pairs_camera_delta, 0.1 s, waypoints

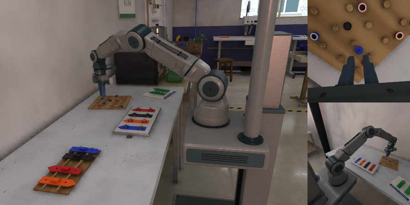R -301 -49 1348, 3 93 35, 65 25 -72, 14. Base. Camera 499, -3 -93 -36

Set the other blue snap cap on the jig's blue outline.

position x=+1 y=+19 z=+7 rotation rx=+0.1 ry=+0.0 rz=+0.1 | base forward=+0 left=+0 turn_left=+0.0
